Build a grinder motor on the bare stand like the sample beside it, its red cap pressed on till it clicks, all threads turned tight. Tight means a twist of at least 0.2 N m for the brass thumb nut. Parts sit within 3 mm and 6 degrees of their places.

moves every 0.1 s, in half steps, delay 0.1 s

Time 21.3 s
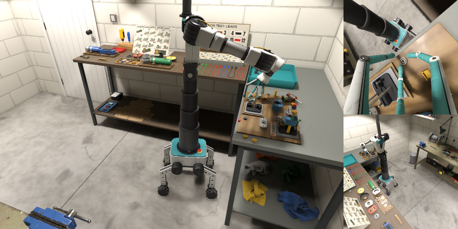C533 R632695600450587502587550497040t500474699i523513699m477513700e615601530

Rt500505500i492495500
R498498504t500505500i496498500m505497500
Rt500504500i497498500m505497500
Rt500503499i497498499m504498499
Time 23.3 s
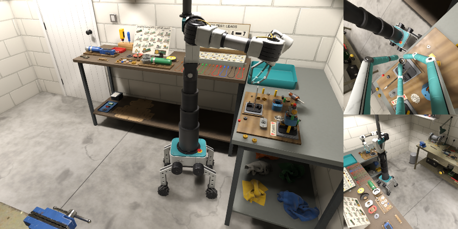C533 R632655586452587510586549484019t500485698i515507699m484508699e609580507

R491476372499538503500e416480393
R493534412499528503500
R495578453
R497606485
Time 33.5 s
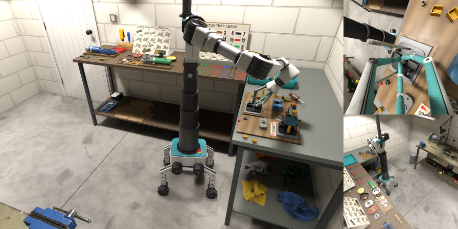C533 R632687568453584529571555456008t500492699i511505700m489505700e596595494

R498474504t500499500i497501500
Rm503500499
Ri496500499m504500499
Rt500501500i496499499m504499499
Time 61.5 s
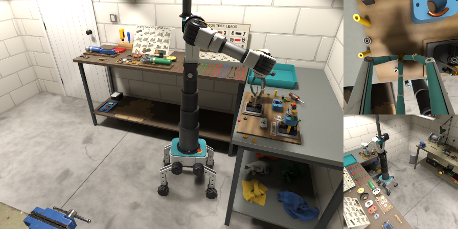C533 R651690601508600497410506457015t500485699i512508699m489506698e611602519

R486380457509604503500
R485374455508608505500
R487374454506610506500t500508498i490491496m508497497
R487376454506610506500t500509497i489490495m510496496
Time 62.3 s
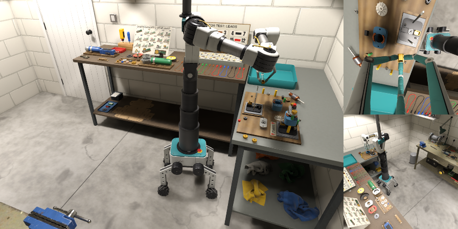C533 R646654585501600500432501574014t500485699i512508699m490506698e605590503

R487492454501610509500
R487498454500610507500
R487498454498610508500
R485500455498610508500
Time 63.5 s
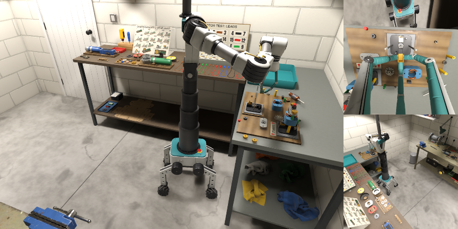C533 R640669564490599504578505562015t500484699i512508699m490506698e590598490

R498602504m506498498
R498578504
R497546502
hold
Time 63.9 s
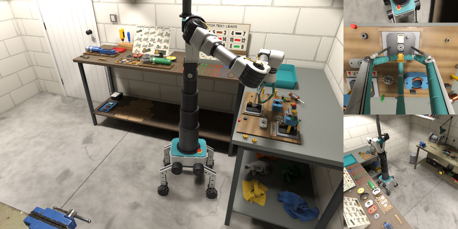C533 R640684564490599504579505562015t500484699i512507699m490506698e589604491

hold
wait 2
R499500503
R501504504500502500500
R501508504
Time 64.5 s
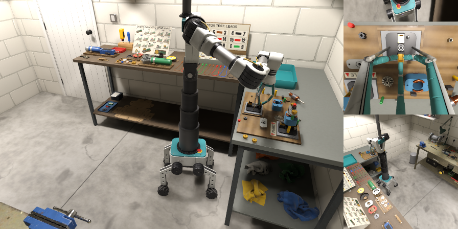C533 R640685564491600504579505562015t500484699i512507699m490506698e589605491

R501510504
R503508501499502498500
R504504499
R504502499
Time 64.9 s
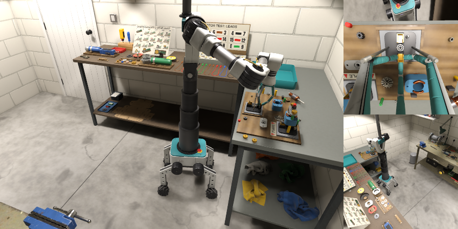C533 R641687564491600504579505561015t500484699i512507699m490506698e589605492

R503502501500500500500t500507498i490492496m504498499
hold
Rt500509497i487492494m504497498
Rt500511497i486491494m506497498
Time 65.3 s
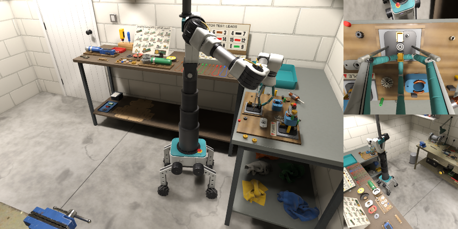C533 R641687564491600504579505561014t500484699i513506699m491505698e589606492

Ri485491494m506496498
R498498501
hold
Rt500505499i493495498m503498499
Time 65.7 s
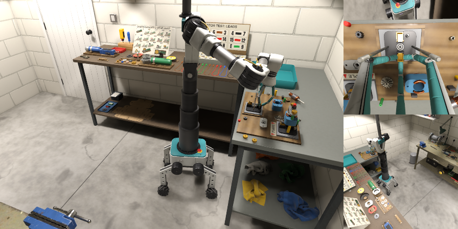C533 R641687564491600504579505561014t500484699i512507699m491505698e589606492

Rt500499500i500499500m500500499
R498496501t500499500i501500500m499500500
R498494501t500498500i502500500m499501500
R498484501t500498500i502501500m498501500
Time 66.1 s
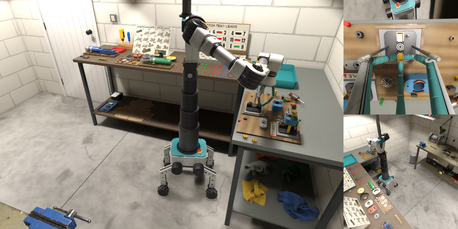C533 R641687564491600504579505561017t500482699i514508699m490505698e589606492

R499468503t500497500i502501500m497502500
R499440503t500496500i503501500m497502500
R499408503i503502500m495503501
R498384504t500499500m495503501
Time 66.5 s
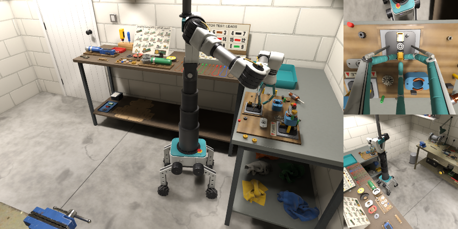C533 R641681564491600504579505561024t500478699i517509699m487507698e589602491

R499374506i502501500m495503501
R499374527500502500500i501501500
R500378562499506498500e545452525
R501412604497510495500e567468554
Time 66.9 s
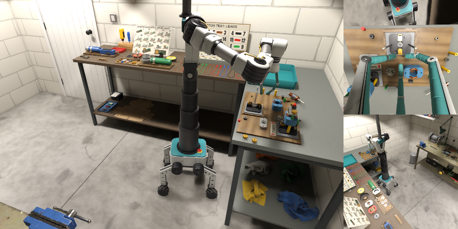C533 R641660566492600504580504560030t500478699i519511700m482510699e593594491

R504468634494514494500e578494583
R504534653494514494500
R505582661496516493500
R502612654497514492500
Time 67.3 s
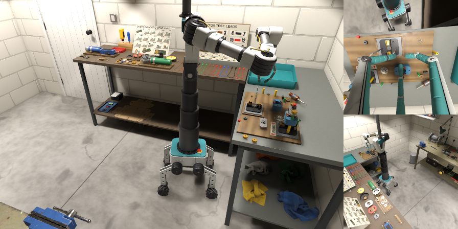C533 R642656587495600501584503554030t500478699i519511700m482511699e607596508

R501622638497514492500
R500624603497510492500
R499624560
R498614525e485552521
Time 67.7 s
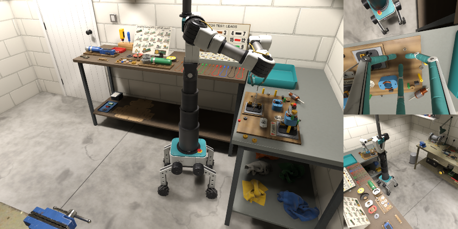C533 R643677609498600499588502547030t500478699i519511700m482511699e611609525

R497594507
R498564501
hold
R498512501
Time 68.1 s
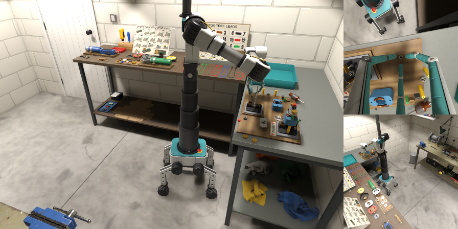C533 R643692611499600499588501547030t500478699i519511700m482511699e609614527

hold
hold
hold
R498510501t500502500i498498500m502499500
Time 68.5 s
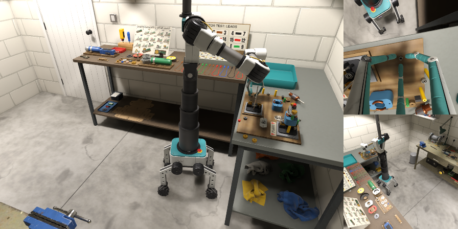C533 R643693611500600500588500547030t500478699i519511700m482511699e608615526

R498520501t500507500i493496500m507496500
R498520501t500511500i490494500m510494500
Rt500507500i495497500m505497500
R498502504502500499500t500504499i494497498m505497498
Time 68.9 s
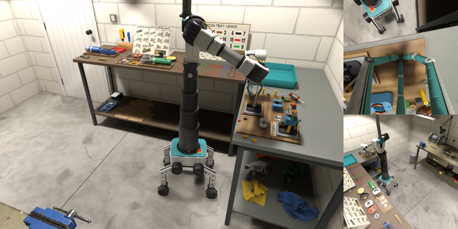C533 R643696610500600500588500547012t500487699i511506700m489506700e608616527

Rt500507498i489494496m510494496
Rt500510496i486492494m514492494
R498498501m513493495
Rm512495496
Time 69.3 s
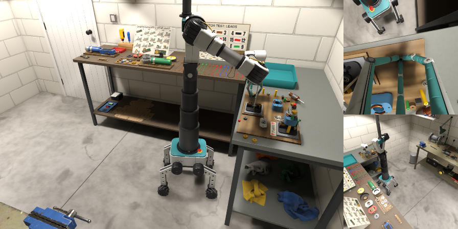C533 R643696611500600501588500547008t500489698i510506699m491505698e608616526

R498494501
R498480501t500507498
R498458501m512494495
R497428499500502500500
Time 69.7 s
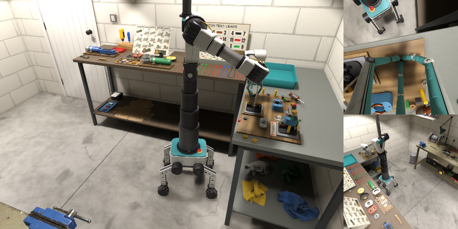C533 R643694610500600500588500547009t500489698i510506699m491505699e608615526

R492402491
R480386463498506501500e503446450
R464380430498510501500
R449380397498514501500
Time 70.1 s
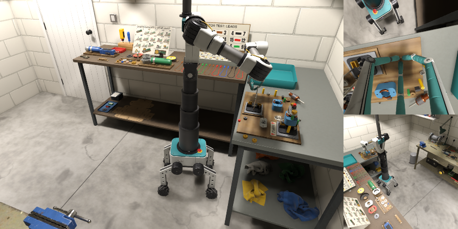C533 R641676605500600500590500544009t500489698i510506699m491505698e609607519

R439382380500518500500
R436386372498518501500
R437398378498518501500
R449446404498514501500i487492495m512496496
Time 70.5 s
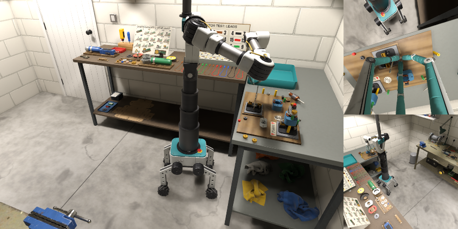C533 R631657584501600501594499535009t500489698i510506699m491505698e599598499

R466502436
R482560469499504503500
R493594490e471536488
R498612501
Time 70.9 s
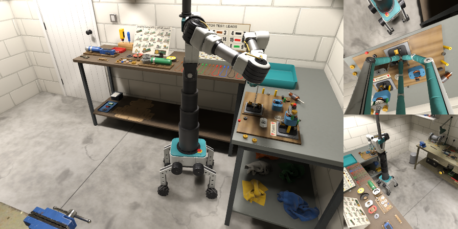C533 R627660575500600501595499531009t500489698i510505699m491505698e592598492

R498612504
R497594502
R497572502499500498500
R498542501
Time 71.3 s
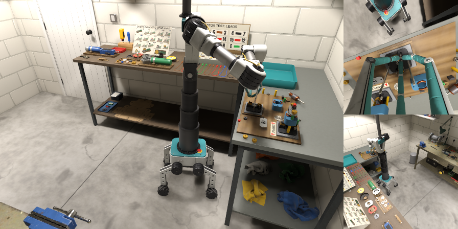C533 R627680575500600500595500531009t500489698i510505699m491505698e588607492

hold
hold
hold
hold
R498500504
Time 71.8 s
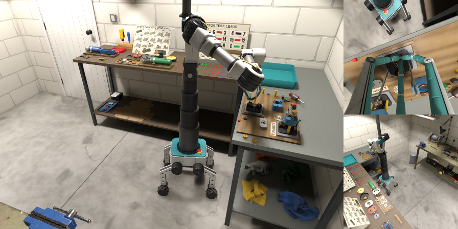C533 R627682575500600500595500531009t500489698i510505699m491505698e588608493

R499502506
R499510506
R499514503
R498512501
hold
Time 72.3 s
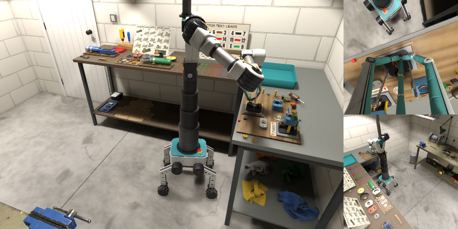C533 R627684576500600500595500531009t500489698i510505699m491505698e588609493

hold
Ri486493494m511494496
hold
hold
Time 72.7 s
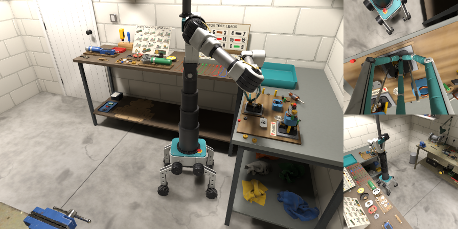C533 R627685575500600500595500531009t500489698i510505699m491505699e588610493

R498506504
R498512504
hold
hold
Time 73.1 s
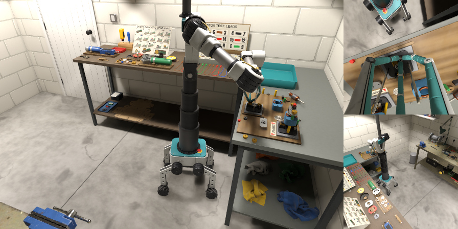C533 R627686575500600500595500531009t500489698i509506699m491505699e587610493

R499500503
hold
Ri488492495m513496495
hold
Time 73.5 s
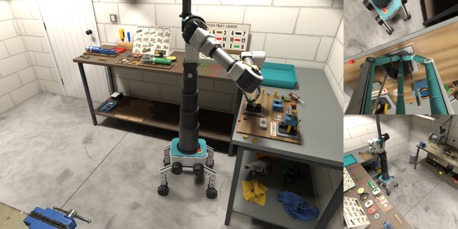C533 R627687575500600500595500531009t500489698i509506699m490505699e587610493

Rt500504499i494496498m507498498
R499496503t500501500i500501500m500499500
Rt500499500i501501500m499500500
R498494501t500498500i501501500m499501500
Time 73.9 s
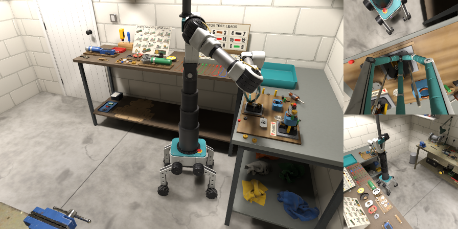C533 R627687575500600500595500531011t500488699i510507699m489505699e587610493

R498484501t500498500i502501500m499501500
R498466501t500497500i502501500m498501500
R498438504t500492500i507504500m493504500
R498406504m494504500
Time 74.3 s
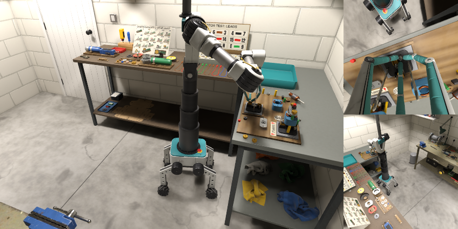C533 R627682575500600500595500531019t500483699i513508699m486507699e588609493

R499382503i505502500m495504500
R498370501t500499501e521434489
R515372497498510501500t500499501i501500500e525428491
R546378489498530501500e528432499
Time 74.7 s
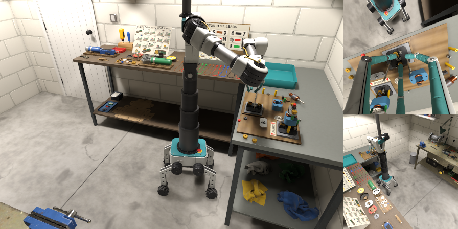C533 R627662575501600500595499530030t500478699i518510699m481511699e592599492

R584408479501554502500
R618456468501574502500
R640516461500588500500
R652570458498594501500
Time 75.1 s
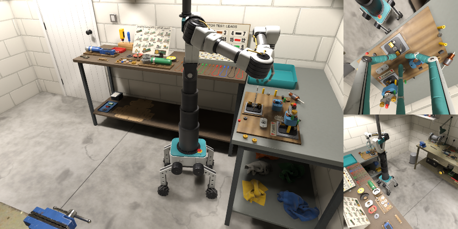C533 R645652571500600501600500493030t500478700i518511699m481511699e597593494

R655606459499598498500
R655624456499598498500
R651630457498594497500e535550568
R642632458498590497500e540546579
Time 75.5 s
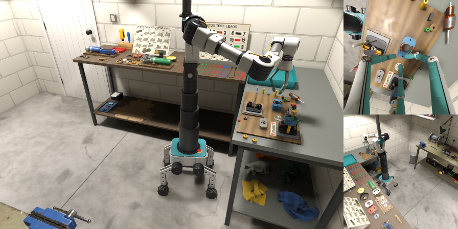C533 R672671564498600501580502440030t500478700i519511699m481511699e602601504

R614622466498572497500e533540576
R572602479498548497500
R534570490
R511536498497508495500
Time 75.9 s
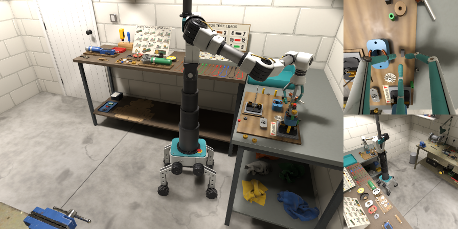C533 R687689559498600501555502417030t500478700i519511699m481511699e607607516

R500512500
hold
hold
hold
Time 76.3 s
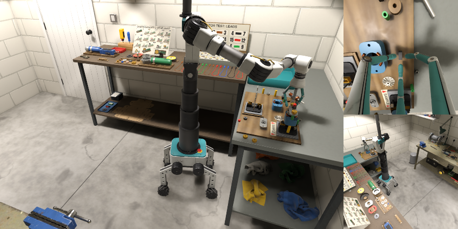C533 R688691559500600500554500416030t500478700i519511699m481511699e607608516

R497512502t500503500i498499500m502499500
R495522503500502500500t500509500i493496500m507496500
R495522503t500512500i490494500m510494500
Rt500502500i499499500m502499500
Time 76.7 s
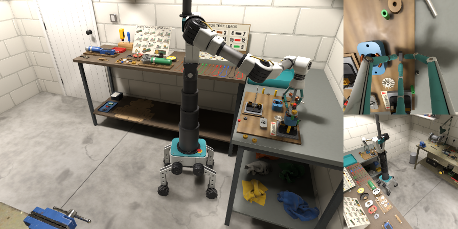C533 R687694559500600500554500416015t500487700i513507699m487507699e606610517

Rt500506498i493496498m507496498
Rt500511495i486492494m513493494
Rt500518493i479488491m521488491
Rt500513495i484489493m515492494
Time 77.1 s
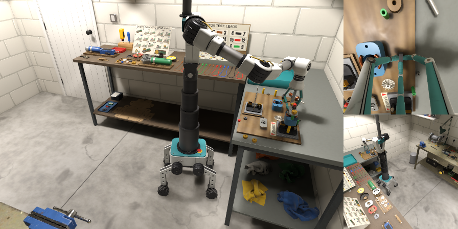C533 R687694559500600500554500416007t500490698i509507698m493504697e606610517

Rt500510497i488489495m509495497
R498494501i490487495m505497499
R498476501m505497498
R495452503500496500500i490486495
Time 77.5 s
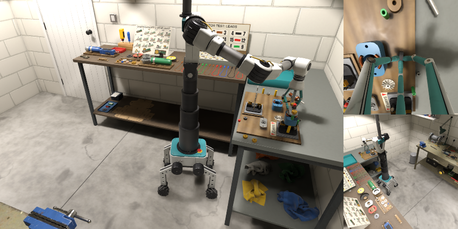C533 R687694559500600500554500416005t500490698i508508699m495503697e606610517

R476418506500480500500
R450392511500460500500e484458443
R414376515500432500500e471448423
R384372520500410500500t500511496i489485493m506498497e464444416
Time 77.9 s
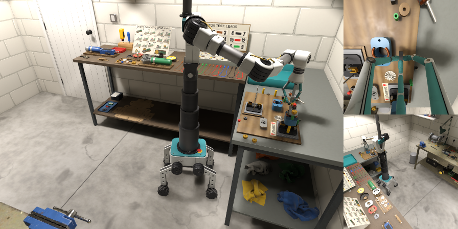C533 R681678560501600500569499428005t500489698i509507699m495503697e604603508

R366370525501394502500t500513496i487483492m508497497
R360372527501388502500t500515495i485482491m510495496
R360386527499386503500i484481491m510495496
R360410527499386503500i484481490
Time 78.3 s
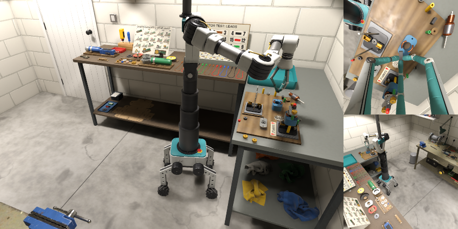C533 R661659563502600500597498474005t500490698i509506699m496502697e599597498

R360458527499386503500
R364506526499390503500e458496461
R382560524499406503500i485481491m509496497
R409594519499426503500
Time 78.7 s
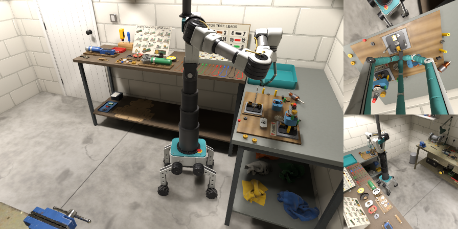C533 R636655567502600500589499545005t500489698i509506699m496502697e591593488

R444616513499456503500
R474620508499478503500m507496497
R491604504
R497582502
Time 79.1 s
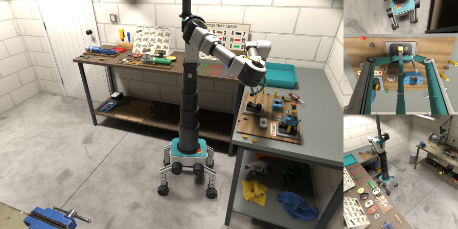C533 R629674569500600500579500562005t500489699i510505699m496502697e586602488

R497548502
Rt501515494i485480490m506497497
hold
hold
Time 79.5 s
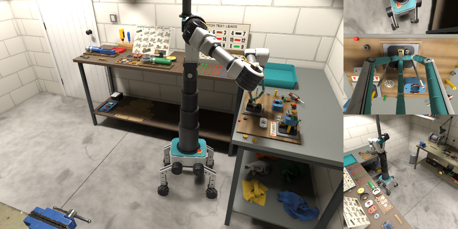C533 R629681569500600500579500562005t500489698i510505699m496502697e585605489

hold
R501502502500508500500t501516494i483482490m504497498
R503504501500514500500
R504510502500514500500
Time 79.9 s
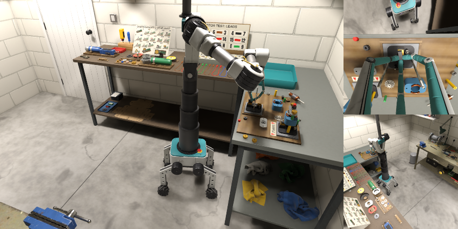C533 R629681568500600500581500559005t500489698i511505699m496502697e585606489

R501514502
Rt501515495m504497499
Rt501515495m503497499
Rt501516495
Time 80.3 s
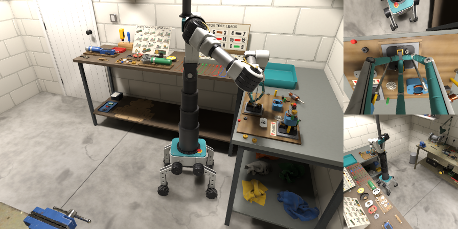C533 R629683568500600500583500556005t500489698i511505699m496502697e585607489

Rt501516494
Rt501516494
Rt501516494
R498500504t501516494
R495506503t501516494
